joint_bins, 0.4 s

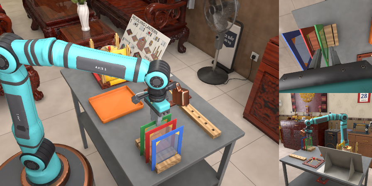R joints 58 0 99 0 81 -39, 381 -505 185, 0 0 -100, 32 95 0, 26. Base. Camera -209 -936 918, 58 51 -63, 65 -76 -1

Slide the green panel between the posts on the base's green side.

128 128 128 130 128 127 1 128 128 128
